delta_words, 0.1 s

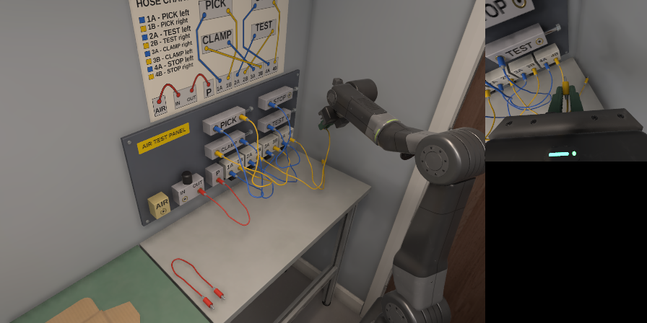R 288 556 1024, -24 79 57, 92 0 38, 13. Base. Camera 804, 0 57 82, 100 0 0

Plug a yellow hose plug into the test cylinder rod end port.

R left 37 down 5 away 34 ccw 14 close 12 B500500500
